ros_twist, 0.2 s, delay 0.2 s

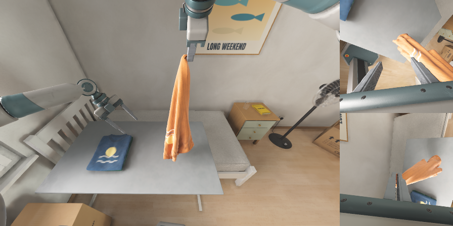R 612 -23 803, 61 0 -79, -79 -3 -61, 5. L 555 275 463, 0 -54 -84, 75 -56 36, 84. Base. Camera 141 10 919, 76 7 -65, 9 -100 0

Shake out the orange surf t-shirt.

right_twist: {linear: {x: -0.012, y: -0.018, z: 0.004}, angular: {x: -0.43, y: -0.03, z: 0.51}}
right_gripper: {position: 0.003}
left_twist: {linear: {x: 0.026, y: -0.038, z: -0.047}, angular: {x: -0.33, y: 0.24, z: 0.22}}
left_gripper: {position: 0.078}
cmd_vel: {linear: {x: 0.000, y: 0.000}, angular: {z: 0.00}}
